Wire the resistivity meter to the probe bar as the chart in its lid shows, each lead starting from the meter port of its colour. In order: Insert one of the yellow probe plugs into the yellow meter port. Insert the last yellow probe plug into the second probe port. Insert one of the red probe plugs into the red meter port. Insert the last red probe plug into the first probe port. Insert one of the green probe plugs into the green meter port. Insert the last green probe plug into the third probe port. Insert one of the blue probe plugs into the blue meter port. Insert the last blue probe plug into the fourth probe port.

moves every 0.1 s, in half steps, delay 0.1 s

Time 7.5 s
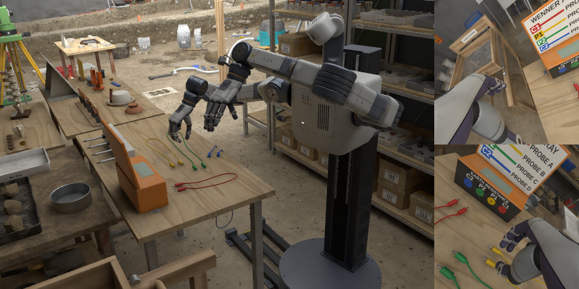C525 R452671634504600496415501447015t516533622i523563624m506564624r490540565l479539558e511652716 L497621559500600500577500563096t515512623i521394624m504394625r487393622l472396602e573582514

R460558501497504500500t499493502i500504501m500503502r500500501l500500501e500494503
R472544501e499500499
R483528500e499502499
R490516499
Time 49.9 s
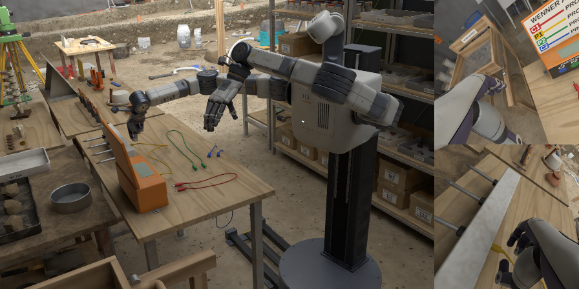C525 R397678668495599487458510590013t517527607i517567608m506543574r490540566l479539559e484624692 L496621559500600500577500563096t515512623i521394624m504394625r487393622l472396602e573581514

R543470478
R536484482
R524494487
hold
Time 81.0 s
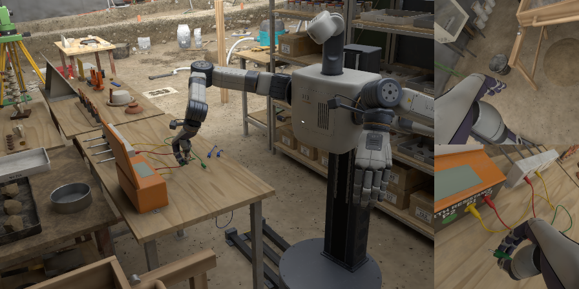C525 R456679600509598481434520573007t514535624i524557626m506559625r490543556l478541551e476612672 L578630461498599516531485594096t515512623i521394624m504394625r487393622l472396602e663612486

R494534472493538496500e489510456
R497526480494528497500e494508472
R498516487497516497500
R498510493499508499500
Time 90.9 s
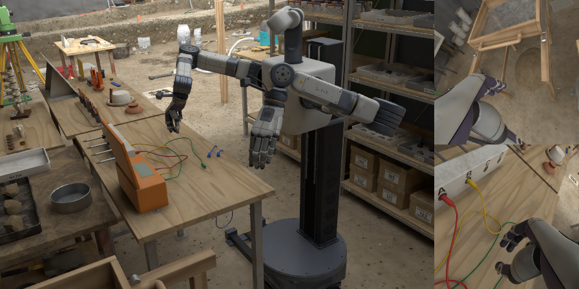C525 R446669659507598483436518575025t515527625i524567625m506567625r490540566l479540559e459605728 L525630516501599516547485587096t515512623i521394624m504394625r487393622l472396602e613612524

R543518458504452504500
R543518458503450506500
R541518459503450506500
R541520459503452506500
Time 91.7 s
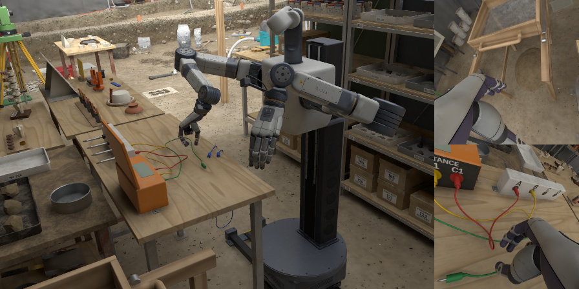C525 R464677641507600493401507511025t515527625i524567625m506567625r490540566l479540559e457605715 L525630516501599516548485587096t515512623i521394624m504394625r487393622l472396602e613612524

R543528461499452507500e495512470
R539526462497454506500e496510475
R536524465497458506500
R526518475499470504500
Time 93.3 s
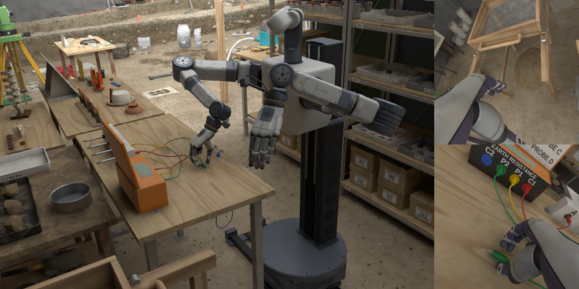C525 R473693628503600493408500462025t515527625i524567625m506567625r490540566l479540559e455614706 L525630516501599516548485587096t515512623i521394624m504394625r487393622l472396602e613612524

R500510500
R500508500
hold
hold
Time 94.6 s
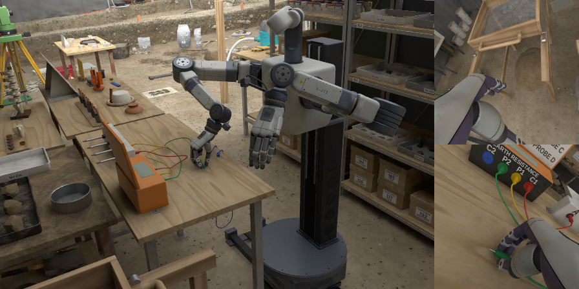C525 R473694627503600493408500462010t515534625i524558626m506560625r490540566l479540559e454614706 L525630516501599516547485587096t515512623i521394624m504394625r487393622l472396602e613612524

R500504503t504530486i497485494m499488494l501500497
R499502501i497484494m499487494r500500497
R499494501r500500497l501501498
R499484501l500500498
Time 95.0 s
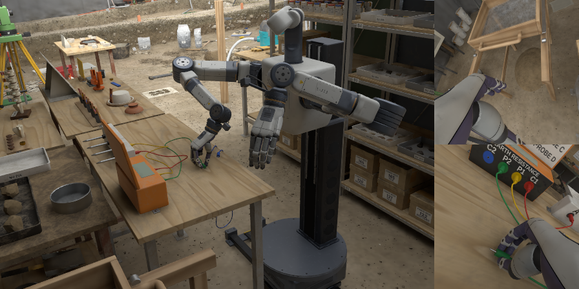C525 R473694628503600493408500462007t515536624i525558626m505559624r490540562l479540556e454614706 L525630516501599516547485587096t515512623i521394624m504394625r487393622l472396602e613612524

R497464503500502500500r500500497l500500498
R493448507501504499500l500500498
R485438516501510499500r500501497l500501498e508456529
R472436526500516497500e513456542
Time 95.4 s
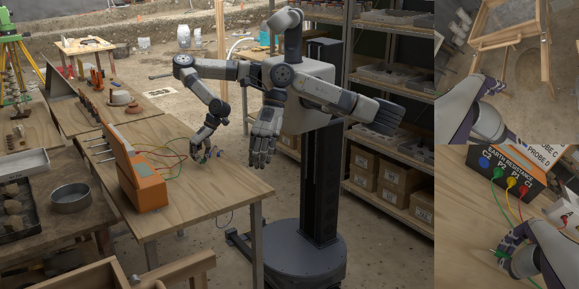C525 R472686629503600494407501464007t515536624i525558626m505559625r490540559l478540553e456608710 L525630516501599516548485587096t515512623i521394624m504394625r487393622l472396602e613612524

R456448541501524496500e513468556
R441462554503532494500r500501499l500501499
R430478566501538493500
R423490573501542493500
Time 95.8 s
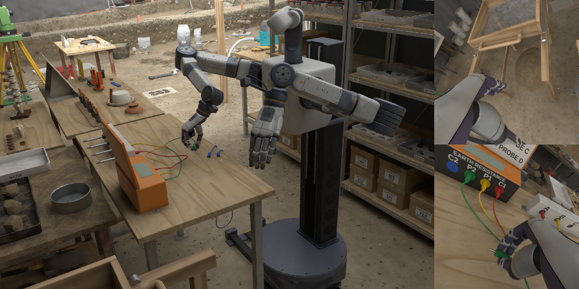C525 R462676638505600493401504484007t515536624i525558626m505559625r490541557l478541552e459604724 L525630516501599516548485587096t515512623i521394624m504394625r487393622l472396602e613612524

R420496576501544493500i495484493r500501499l500500499e518506566
R422498574501544493500e519504559
R422500574500542494500e519512553
R420500573500542494500e517514546
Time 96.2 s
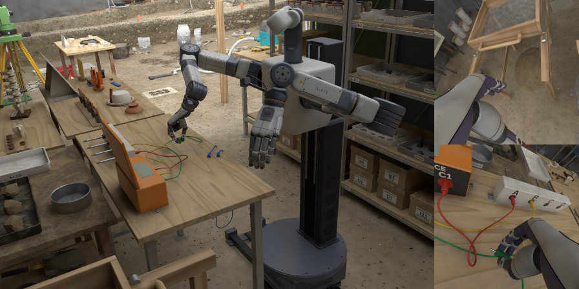C525 R445675655509599491402510516007t515536624i523558626m505559624r490542556l478542551e463606738 L525630516501599516548485587096t515512623i521394624m504394625r487393622l472396602e613612524

R422502574498544493500e517510541
R420500576498544493500e515510534
R420500576497544494500e514510529
R423500576497544494500e512508525
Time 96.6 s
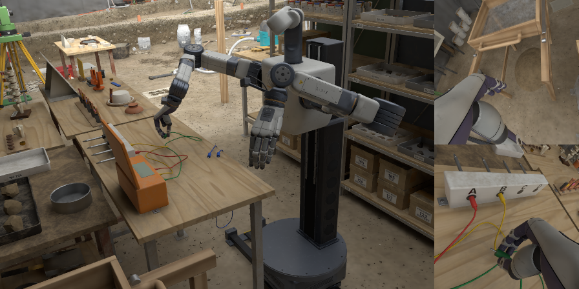C525 R428675671511598486413516546007t515536624i523558626m505559624r490542556l478542551e466608746 L525630516501599516548485587096t515512623i521394624m504394625r487393622l472396602e613612524

R423502576497544494500
R424502572496542496500
R430510569496540496500
R435520563497536497500
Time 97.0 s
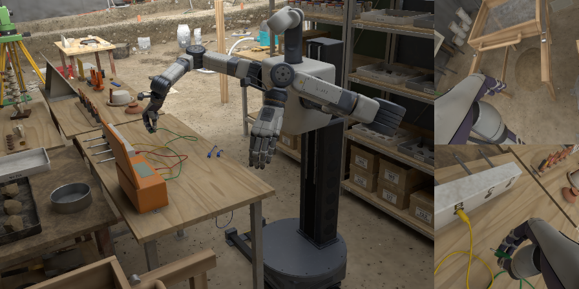C525 R411675687509597480433521571007t515536624i523558626m505559624r490542556l478542551e467611749 L525630516501599516547485587096t515512623i521394624m504394625r487393622l472396602e613612524

R445532555497532497500e496512496
R456536544496526499500e493506490
R470532529497518500500e494506492
R481524518500510500500
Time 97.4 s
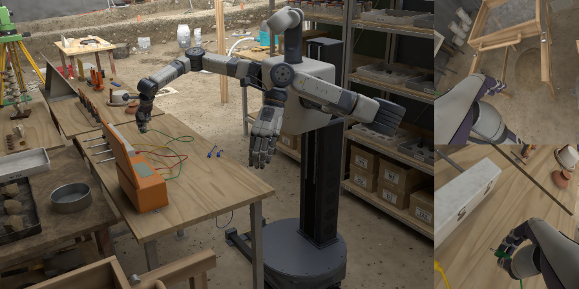C525 R400682698507597475451525583007t515536624i523558626m505559624r490542556l478542551e466613747 L525630516501599516548485587096t515512623i521394624m504394625r487393622l472396602e613612524

R489514509500506500500
R496506504
R499502501
hold
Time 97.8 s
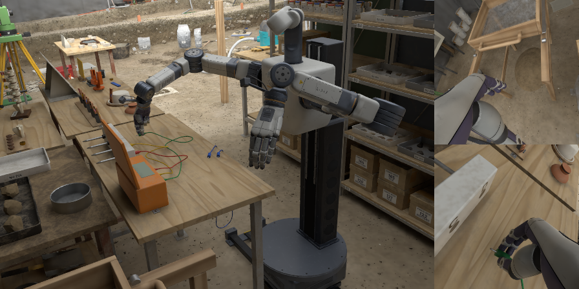C525 R398685700506597474454525585007t515536624i523558626m505559624r490542556l478542551e466614747 L525630516501599516547485587096t515512623i521394624m504394625r487393622l472396602e613612524

hold
Rt503528487r499501500
hold
hold
hold
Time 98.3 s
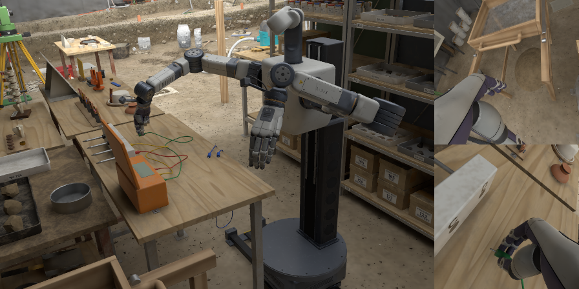C525 R398685700506597475454525585007t514536624i523558626m505559624r489543556l478542551e466614747 L525630516501599516548485587096t515512623i521394624m504394625r487393622l472396602e613612524

R473500485499504501500
R447500472499506501500
R441502466
R448500470
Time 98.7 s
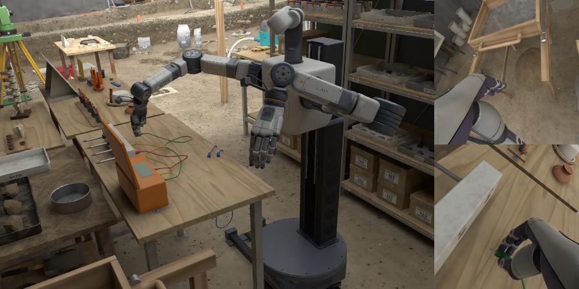C525 R391685696505596474456526586007t514536624i523558626m505559624r489543556l478542551e461615738 L525630516501599516547485587096t515512623i521394624m504394625r487393622l472396602e613612524

R463500478
R473500485
R480500489
R484498491
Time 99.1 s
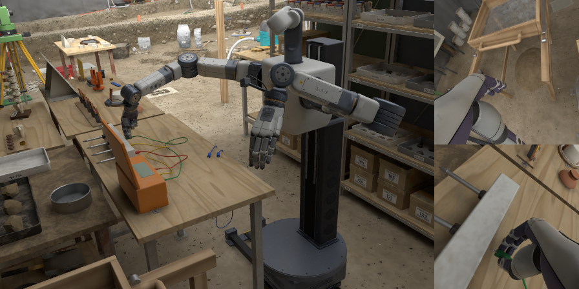C525 R383685691505596474456526586007t514536624i523558626m505559624r489543556l478542551e458616730 L525630516501599516548485587096t515512623i521394624m504394625r487393622l472396602e613612524

R486500492
R487500490499502501500
R487500488499506501500
R485498483500510503500
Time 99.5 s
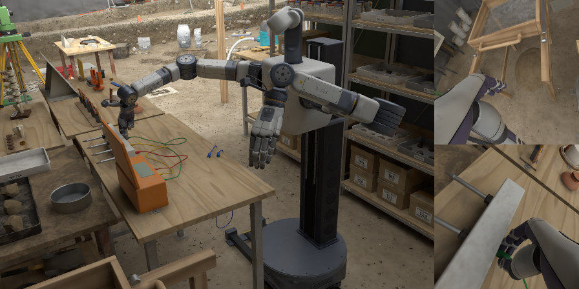C525 R380685690504596473457526587007t514536624i523558626m505559624r489543556l478542551e457617726 L525630516501599516548485587096t515512623i521394624m504394625r487393622l472396602e613612524

R488498483500508503500
R491498483499506501500
R491502486
R491502489
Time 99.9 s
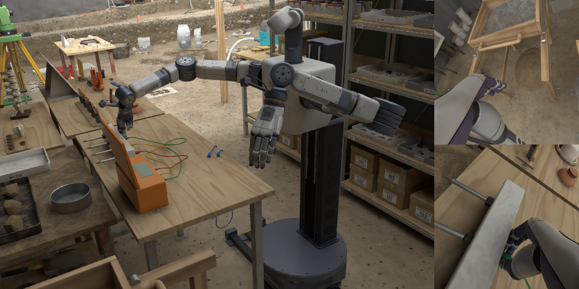C525 R379685689502596474462525589007t512537624i523558626m505560625r489543556l478542551e456617723 L525629516501599516548485587096t515512623i521394624m504394625r487393622l472396602e613612524

R491500492t506527488
R491498492499500501500
R491498489e497494489
R491498483e500494489
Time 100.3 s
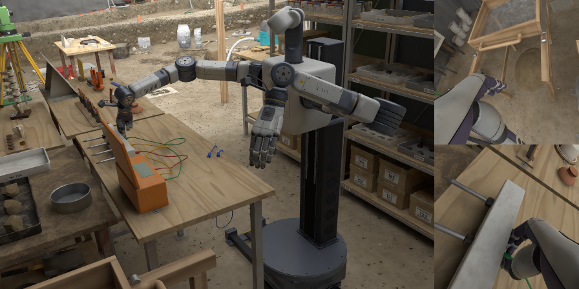C525 R378685689502596474463525589007t512536624i523558626m505560625r489543556l478542551e456617722 L525629516501599516548485587096t515512623i521394624m504394625r487393622l472396602e613612524

R491498480497500503500e498494487
R489500479497502503500t508527489m501485493e497502486
R487500479497502503500t507528488m501486494e495502482
R484498482497502503500e495500482
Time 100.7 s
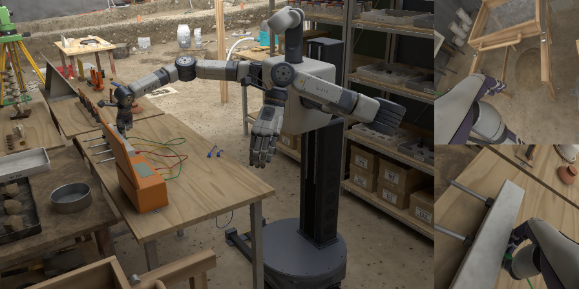C525 R378685689502596474465525590007t511537623i522558626m507560625r489543556l478542551e456617721 L525629516501599516548485587096t515512623i521394624m504394625r487393622l472396602e613612524

R485498481e497500486
R487498482
R494498492499488501500
R501498501500480500500
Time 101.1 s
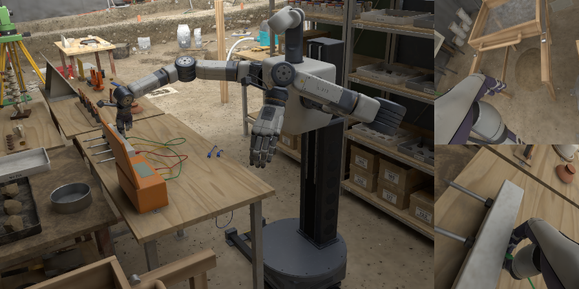C525 R378685688501596474465525590007t509537623i522558626m507560625r489543556l478542551e456617721 L525629516501599516548485587096t515512623i521394624m504394625r487393622l472396602e613612524

R501500501500484500500
hold
hold
R500500497t505528487m498488494
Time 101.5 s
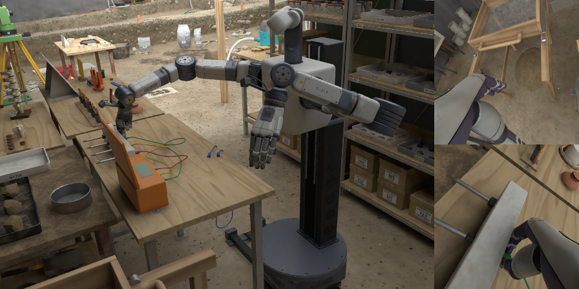C525 R378685689504596474458525587007t512536624i522558626m508559625r489543556l478542551e456616723 L525630516501599516547485587096t515512623i521394624m504394625r487393622l472396602e613612524

Rt503522491i499488495m498491495
Rt501508498i500496499m499497499
Rt500499500i500501500m501501500
Rt500497500i499503500m501503500
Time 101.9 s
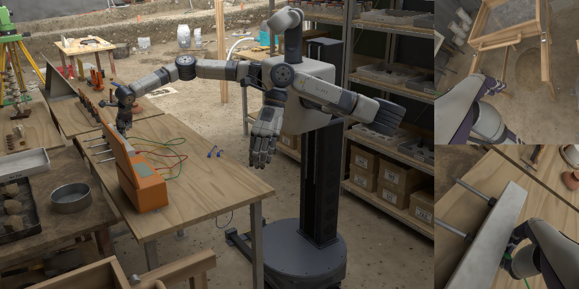C525 R378685689504596474458525587010t512535624i523560626m507561625r489543556l478542551e456616724 L525630516501599516547485587096t515512623i521394624m504394625r487393622l472396602e613612524

Rt500495500i499505500m501504500
Rt502491500i500508500m499508500r500498503l501499504
Rt502493500i501508499m499504500r500499503l500499503
Rt502496500i502506499r501498506l501498506
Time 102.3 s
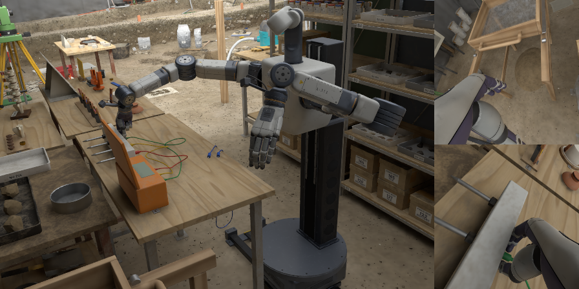C525 R378685689504596474457525587025t514527624i522566625m507568625r490542559l478541553e456616724 L525630516501599516547485587096t515512623i521394624m504394625r487393622l472396602e613612524

R499498501i502504499r500500504l500500503
R500494503r500500504l500500503
R503486503i502502500r500500502l500500502
R509478505i502500501m499500500r500500502
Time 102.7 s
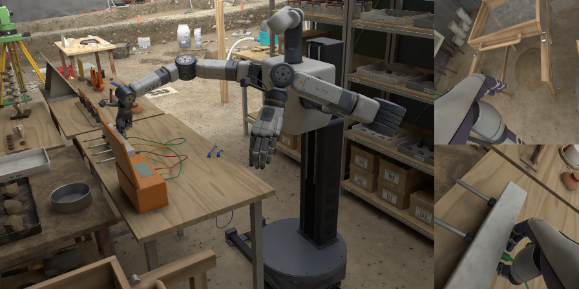C525 R379684689504596474457525587027t514526624i524570624m507567625r490541564l478540557e457615725 L525630516501599516548485587096t515512623i521394624m504394625r487393622l472396602e613612524

R519470509i501499501r500500502l501500501
R533462517i499498501l501500501
R545454526i499497500r500499501
R558452532i499498500
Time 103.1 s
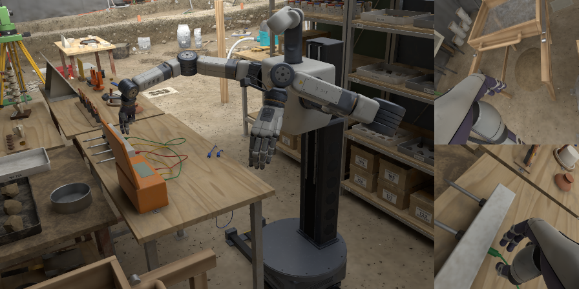C525 R385676692503596474457525587026t514526624i524568626m506567625r490541566l479540559e460611734 L525630515501599516548485587096t515512623i521394624m504394625r487393622l472396602e613612524

R565452536l500499501
R565456536e537482568
R560462532
R546472524
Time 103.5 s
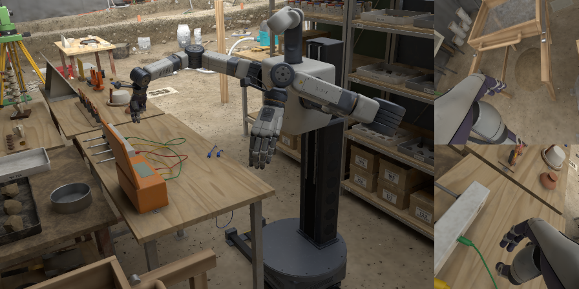C525 R399666700503596474457525587026t514526624i524567626m506567625r490540566l478539560e468608748 L525630516501599516547485587096t515512623i521394624m504394625r487393622l472396602e613612524

R532480519
R516490509
hold
hold
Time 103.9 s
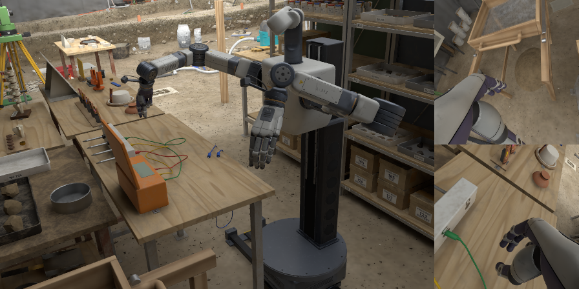C525 R403663702503596474457525587026t514526624i524567626m506567625r490540566l478539560e470608753 L525630516501599516547485587096t515512623i521394624m504394625r487393622l472396602e613612524

hold
R500500500
B500501500
B500506500
B500516500
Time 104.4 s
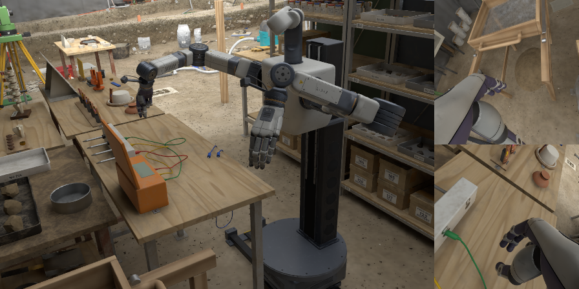C525 R403663702504596474457525587026t514526624i524567626m506567625r490540566l478539560e471608752 L525630515501599516547485587096t515512623i521394624m504394625r487393622l472396602e613612523

B500528500
B500539499
B500549499
B499556499
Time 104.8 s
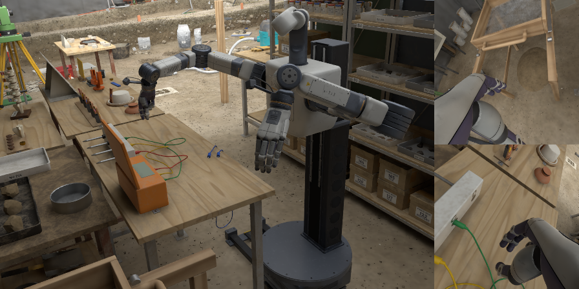C525 R409663691504596473458526587026t514526624i524567626m506567625r490540566l478539560e478608738 L531630504501599516548485587096t515512623i521394624m504394625r487393622l472396602e620612509

B499561499
B500565499
B500566499
B500564499
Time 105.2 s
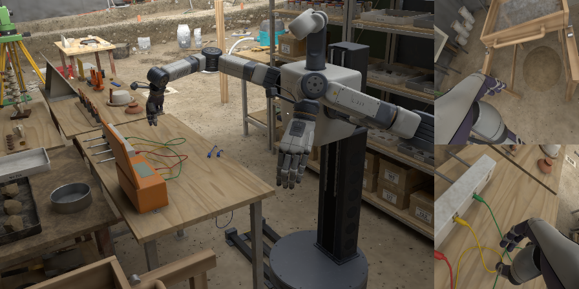C525 R423663667504596474458525587026t514526624i524567626m506567625r490540566l478539560e492608714 L544630480501599516548485587096t515512623i521394624m504394625r487393622l472396602e633612485

B500561499
B499557499
B499549500
B500540500
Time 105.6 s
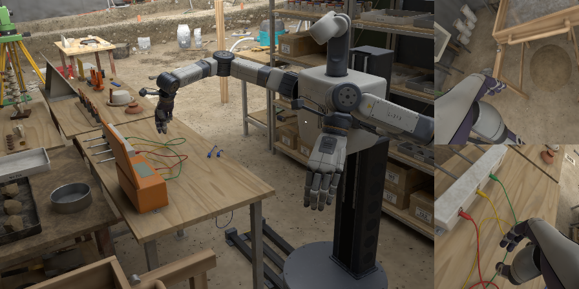C525 R436663645503596474458525587026t514526624i524567626m506567625r490540566l478539560e504608693 L556630457501599517548485586096t515512623i521394624m504394625r487393622l472396602e645612463

B500529500
B500518499
B500508500
hold
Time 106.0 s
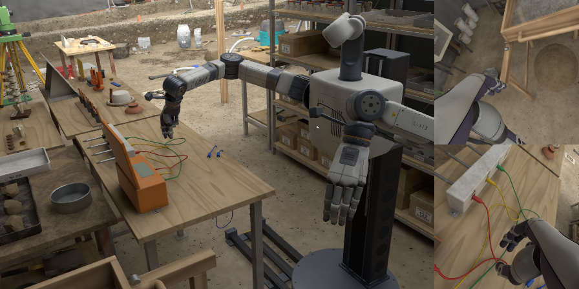C525 R441663635503597474458525587026t514526624i524567626m506567625r490540566l478539560e508608685 L561630447501599517548485586096t515512623i521394624m504394625r487393622l472396602e649612455

hold
hold
hold
hold
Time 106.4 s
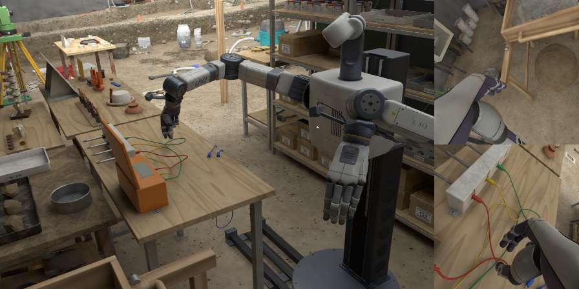C525 R441663635504596474458525587026t514526624i524567626m506567625r490540566l478539560e508608685 L561630448501599516548485586096t515512623i521394624m504394625r487393622l472396602e649612455

hold
hold
R510506504501492501500
R524512509504484501500
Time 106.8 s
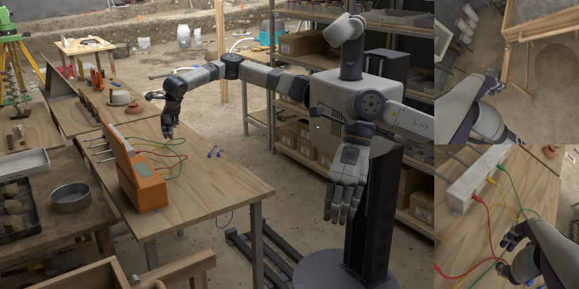C525 R441663635504596474457525587026t514526624i524567626m506567625r490540566l478539560e509609686 L561630448501599516548485586096t515512623i521394624m504394625r487393622l472396602e649612455

R540518516506472503500
R552524521507462504500
R562530528509456505500
R567532528509452508500
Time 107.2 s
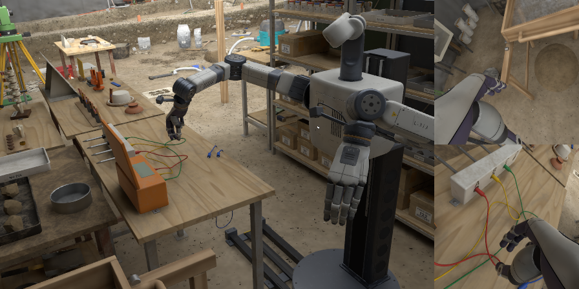C525 R450668639506598480438520576026t514526624i524567626m506567625r490540566l478539560e517614696 L561630447501599516548485586096t515512623i521394624m504394625r487393622l472396602e649612455

R570532528507450510500
R570534528507450510500
R573536528507450510500
R572540526506450511500
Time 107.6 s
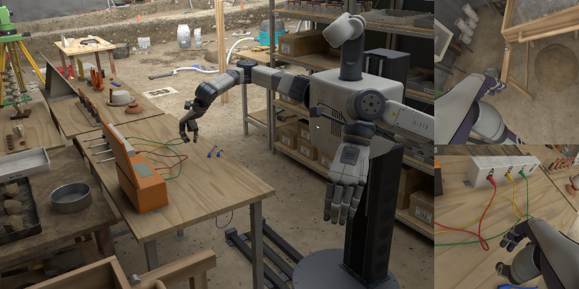C525 R465675645505599488413510549026t514526624i524567626m506567625r490540566l478539560e534625710 L561630447501599516548485586096t515512623i521394624m504394625r487393622l472396602e649612455

R566540526505452510500e603562545
R560536524503458508500e603556537
R547530517502468507500
R532522513500480506500
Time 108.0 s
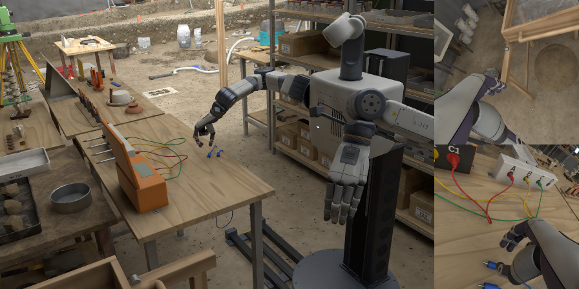C525 R479683651501600493402502517026t514526624i524567626m506567625r490540566l478539560e554635718 L561630448501599516548485586096t515512623i521394624m504394625r487393622l472396602e649612455

R516512507500488503500
R507506504500494500500
hold
R501502501
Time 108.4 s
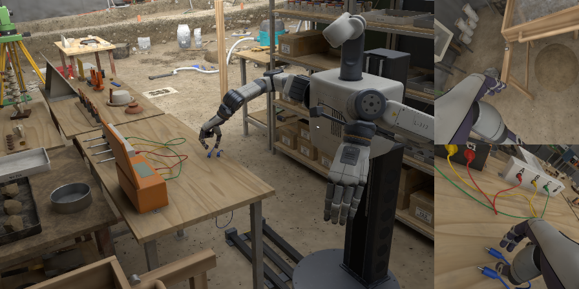C525 R482685652500600493400500509026t514526624i524567626m506567625r490540566l478539560e559637719 L561630447501599516548485586096t515512623i521394624m504394625r487393622l472396602e649612455

R500500500500500500500
R500500500
hold
hold
R487516499
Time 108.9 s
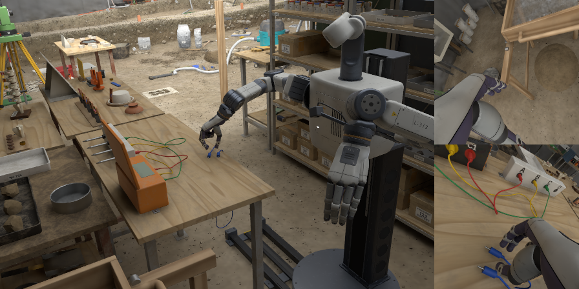C525 R482686652500600493400500509026t514526624i524567626m506567625r490540566l478539560e560637719 L561630447501599516548485586096t515512623i521394624m504394625r487393622l472396602e649612455

R477530498
R482534499
R492530500
R500524500
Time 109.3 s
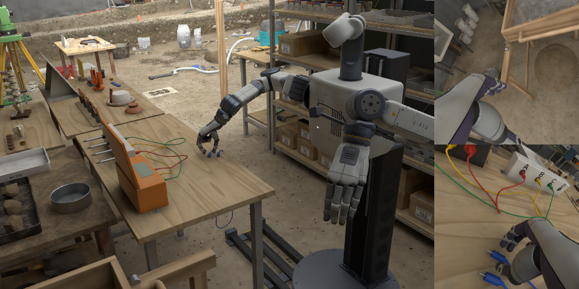C525 R479692652500600493400500509026t514526624i524567626m506567625r490540566l478539560e556635718 L561630447501599516548485586096t515512623i521394624m504394625r487393622l472396602e649612455

R501518499
R500510500
R500506500e496486502
R500506500e496486502
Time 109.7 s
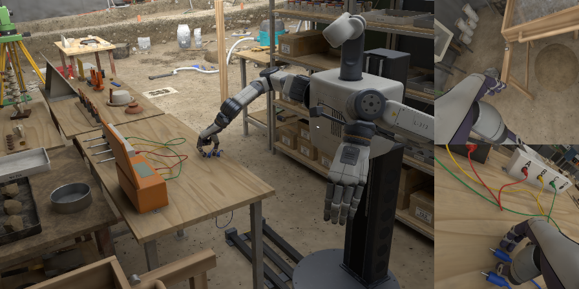C525 R479694652499600493400500509025t514526624i524567626m506567625r490540566l478539560e555633718 L561630447501599516548485586096t515512623i521394624m504394625r487393622l472396602e649612455

R500504500500500500500e500500500
Rm501500501e501500501
Rt501501500
Rm501501501
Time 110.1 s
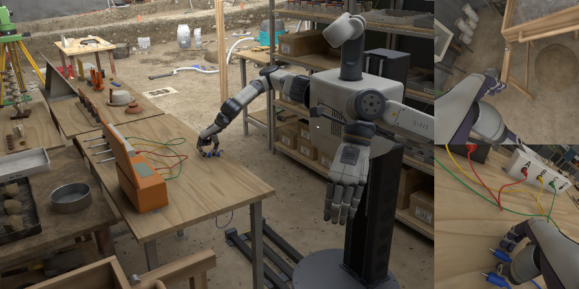C525 R479694652499600493400499509025t515526624i524567626m506566625r490540566l478539560e555633718 L561630447501599516548485586096t515512623i521394624m504394625r487393622l472396602e649612455

Rt500505500i500494500m500496501
hold
Rt500504500i500494499m500496500
R503506500t500504500i500494500m500495500
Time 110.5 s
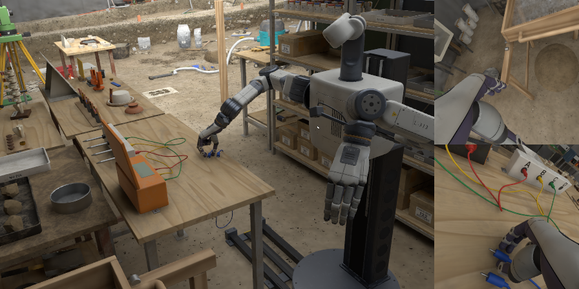C525 R479694652499600493400499509016t515531624i524561625m507563625r490540566l478539560e555633718 L561630447501599516548485586096t515512623i521394624m504394625r487393622l472396602e649612455

Ri500495500m500495500
Rt500504500i500495500
Rt500499500i500500499m500496500
Rt501506498i499496498m500498499
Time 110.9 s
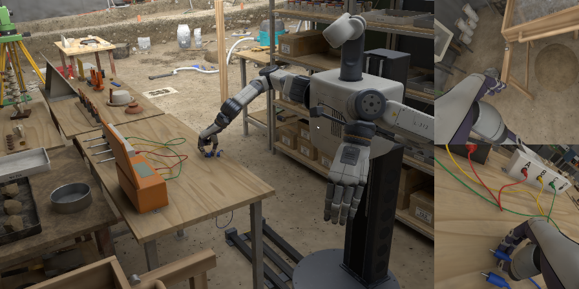C525 R479694652499600493400499509011t515532625i524558626m507559625r490540566l478539560e555633718 L561630447501599516548485586096t515512623i521394624m504394625r487393622l472396602e649612455

Rt502517494i498491497m499494497r500500498l501501498
Rt503528489i497486495m499490495r500500497
R501502501t503529488i497485495m499488495r500500497l501501497
R501494501i497485494m499488494r500500497
